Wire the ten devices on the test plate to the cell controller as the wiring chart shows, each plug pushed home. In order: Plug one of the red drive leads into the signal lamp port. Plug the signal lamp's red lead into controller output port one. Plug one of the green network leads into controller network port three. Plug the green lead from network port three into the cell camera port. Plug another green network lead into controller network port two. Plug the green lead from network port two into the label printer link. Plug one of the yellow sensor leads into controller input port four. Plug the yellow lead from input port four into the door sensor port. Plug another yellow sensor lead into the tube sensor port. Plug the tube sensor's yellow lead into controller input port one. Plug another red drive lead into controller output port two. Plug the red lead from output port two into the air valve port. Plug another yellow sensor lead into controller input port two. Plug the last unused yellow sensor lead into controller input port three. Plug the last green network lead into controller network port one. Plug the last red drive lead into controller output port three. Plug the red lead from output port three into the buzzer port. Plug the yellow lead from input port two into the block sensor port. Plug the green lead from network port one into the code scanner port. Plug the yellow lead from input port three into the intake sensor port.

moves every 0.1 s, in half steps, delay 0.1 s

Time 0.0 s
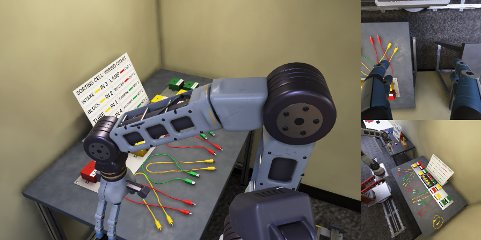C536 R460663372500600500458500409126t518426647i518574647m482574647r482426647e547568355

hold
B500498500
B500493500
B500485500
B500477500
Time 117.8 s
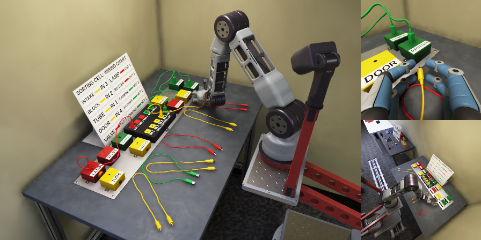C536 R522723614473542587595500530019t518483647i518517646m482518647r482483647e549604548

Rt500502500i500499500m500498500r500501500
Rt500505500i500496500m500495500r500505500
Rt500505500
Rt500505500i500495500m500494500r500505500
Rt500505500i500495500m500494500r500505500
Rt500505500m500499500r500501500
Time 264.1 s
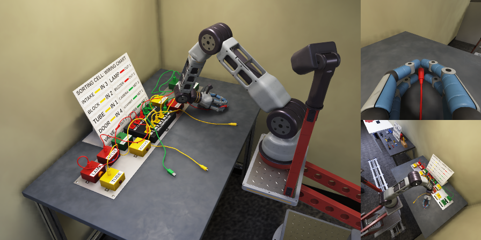C536 R553723589587542524526500403000t518493647i518507648m482514647r482486647e533615544

Rt500498499i500501499m500494499r500504499
Rt500497500i500504500m500496500r500502500
Rm500496499
R500498500m500495499r500503499
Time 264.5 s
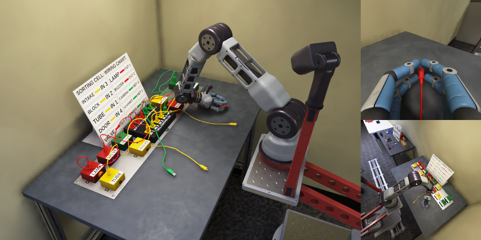C536 R553723589587542524526500404001t518491646i518508647m482514648r482487647e533615544

R500490500r500504499
R500474500m500494498r500505499
R500460500m500494498r500505498
R500460500m500493498r500506498
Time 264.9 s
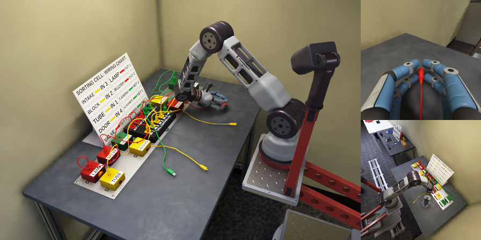C536 R553720589587542524526500404004t518490647i518510647m482513648r482487648e534613543

R500466500r500507498
R500480500m500492497r500507498
Rr500508497
Rm500492496
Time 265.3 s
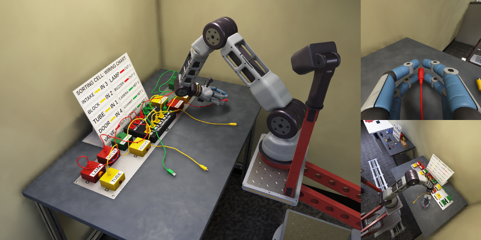C536 R553714589587542524526500404004t518490647i518510647m482513648r482487648e537608541

Rm500491496r500509496
hold
R496494500500502506500m500490496r500510496
R488484501499504512500
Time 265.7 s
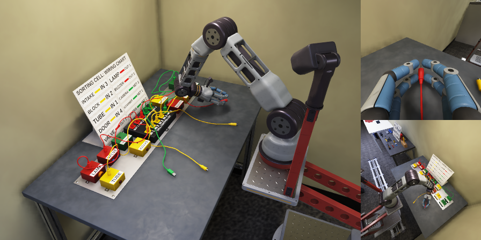C536 R552714589587543524526500403004t518490647i518510647m482513647r482487647e537608541

R478468501501506522500
R470456500502510532500m500489496r500511496
R464444500501512542500
R458438499501512548500m500488496r500512496
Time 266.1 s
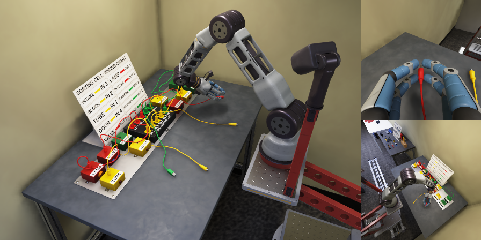C536 R547706589578559519520506402004t518490647i518510647m482513647r482487647e543600537

R456434499501514550500m500488495r500512495
R454438499501514550500m500487495r500513495
R452442499501514550500
R450448499501514550500
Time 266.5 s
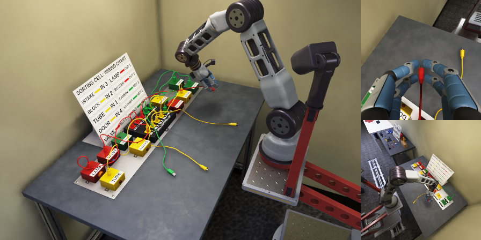C536 R536693588553584514507512401004t518490647i518510647m482513647r482487647e557587529

R444462498501514550500m500486495r500514495
R438476498501512550500m500486494r500514494
R430492497501512550500m500485494
R426502495501514550500r500515494
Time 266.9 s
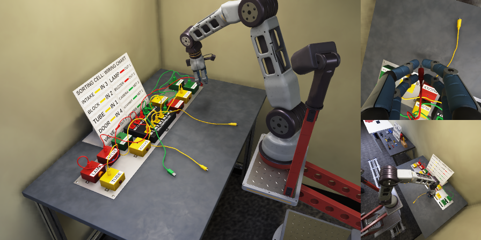C536 R522686588519598511492512401004t518490647i518510647m482512647r482487647e567580523

R424508495501514552500
R422510495501514552500m500484493r500516493
R422512497501512550500
R428516495501512546500
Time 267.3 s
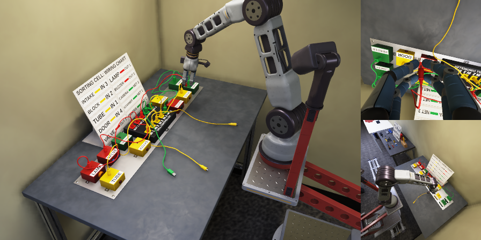C536 R504688587483598511478508403004t518490647i518510647m482512647r482488647e570578521

R442528496502510538500m500483493r500517493
R456542497500506528500
R476550498501504516500m500483492r500517492
R490552497499502508500m500482492r500518492
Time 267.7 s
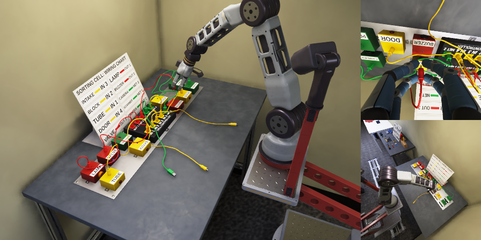C536 R492694587460591514470502405004t518490647i518510647m482512647r482488647e568579523

R498540498
R500526500
R500512498m500481492r500519492
hold
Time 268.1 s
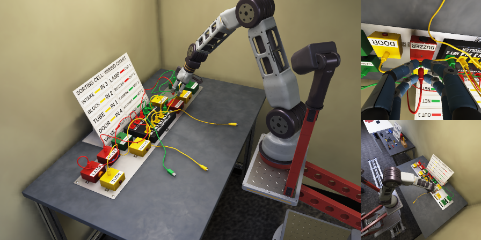C536 R491701587458590514470501405004t518490647i518510647m482512647r482488647e565582526

Rm500481491r500519491
Rm500480491r500520491
hold
R500510500
R500520500
R498530498m500479490r500521490
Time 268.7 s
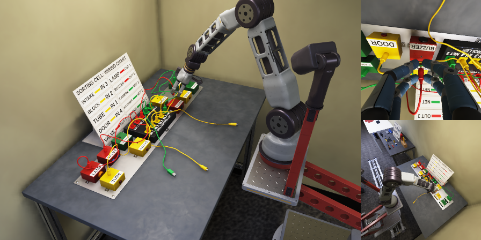C536 R491702586458590514470501405004t518490647i518510647m482512647r482488647e564583527

R498532498
R498528500
R500520500m500478490r500522490
R500516500
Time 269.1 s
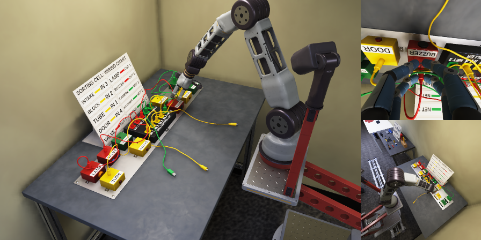C536 R490709586458590514470501405004t518490647i518510647m482512647r482488647e562585530

R500514500r500522489
R500510500m500478489r500523489
R500508500m500477489
Rr500523489
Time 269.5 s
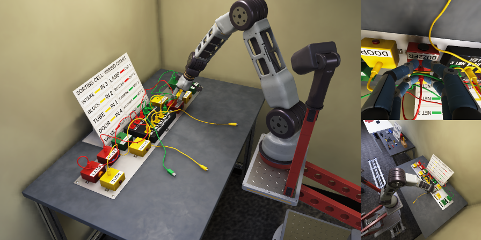C536 R490711586458590514470501405004t518490647i518510647m482512647r482488647e561586531

hold
hold
R498504498497500488500m500476489r500524488
R498502498493500478500
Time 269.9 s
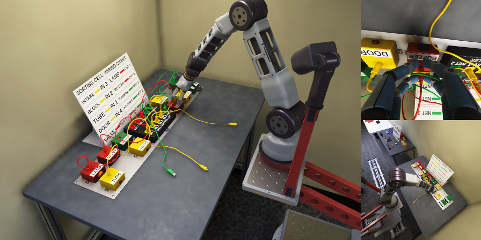C536 R490712586459590514470501405004t518490647i518510647m482512647r482488647e560586531

R498502500492500471500m500476488
R500502502490500469500r500525488
R500508502493500478500m500475488
R502514502497500488500
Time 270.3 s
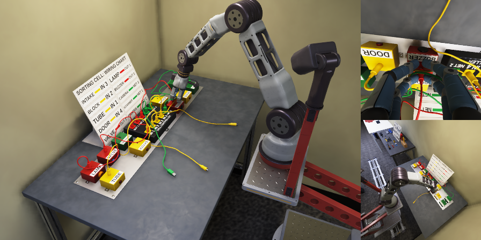C536 R490711586477597508470501404004t518490647i518510647m482512647r482488647e556588531

R504518500
R504522500m500474488
R502518500r500526488
R502514500m500474487
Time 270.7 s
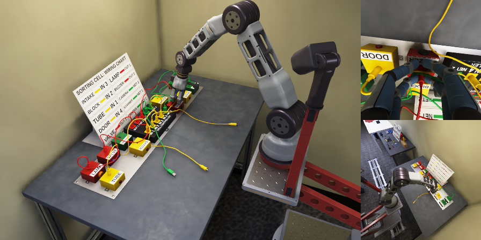C536 R491714586480598507471501404004t518490647i518510647m482512647r482488647e554590533

R502510500r500526487
hold
Rm500474487
hold
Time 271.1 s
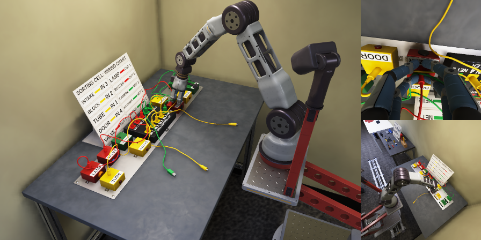C536 R491714586480598507470501404004t518490646i518510646m482512647r482489647e554591533

hold
Ri500501501m500473486r500526487
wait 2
Rt501499500m500472485
hold
Rr500526486
hold
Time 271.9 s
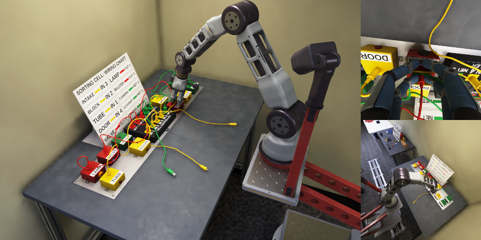C536 R491715586480598507470501405004t519490646i518510646m482512647r482489647e554591533

Rt500499501m500471484
Rr500527486
Ri500502502
R500506500
R498500500t500500501m500476488r500522490
Rt500504501i500497501m500492497r500507498
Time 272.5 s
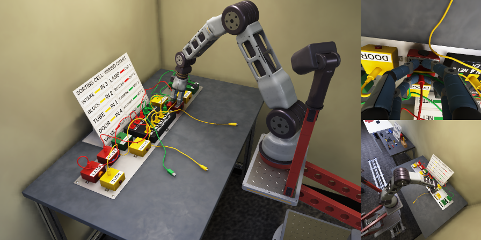C536 R491714586481598507470501405004t519490646i518510646m482512647r482489647e554591533

Rt500505500i500495500m500496499r500503499
Rt500506499i500494500m500497499r500502499
Rt500507499i500494499
R500502502i500494499m500497498r500503499
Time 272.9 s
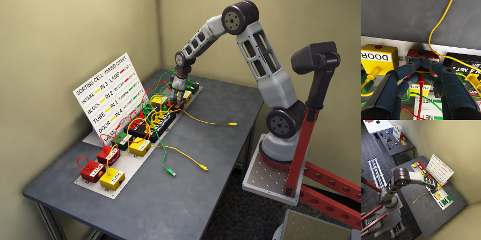C536 R491714586481598507470501404000t519494647i518507647m482513648r482487648e554591533

R500502502i500493499r500503499
Rt500502499i500496499m500498499r500501499
Rt500494499i500504499m500502499r500498499
Rt500487499i500511499m500505499r500495499
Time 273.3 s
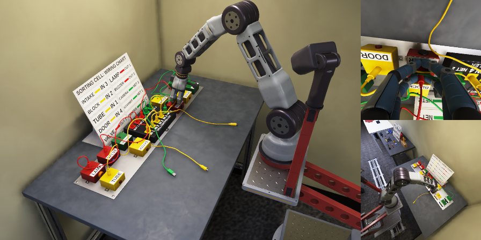C536 R491714586481598507470501404000t519494648i518507648m482514648r482486647e554590533

Rt500487499i500513499m500506499r500494499
Rt500488500i500513500m500506500r500494500
Rt500492499i500510500r500495500
Rt500497500i500508500m500503500r500496501
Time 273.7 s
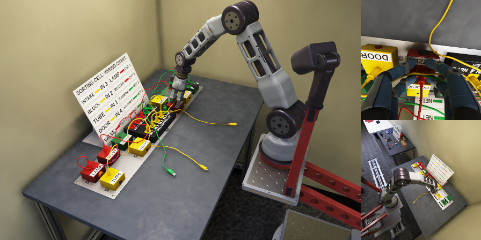C536 R491714586480598507470501404022t519480647i518518646m482519647r482482646e554591533

Rt500501500r500496501
Rm500502500
Ri500501500
hold
